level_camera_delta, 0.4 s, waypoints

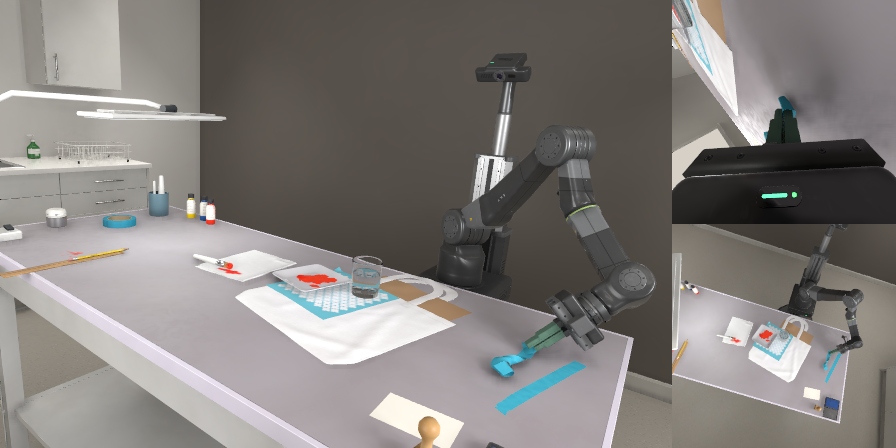R 439 431 852, -75 66 2, 64 74 -20, 2. Camera 450, 2 23 97, 100 -7 0

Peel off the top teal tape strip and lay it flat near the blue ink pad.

R498501498515497497498
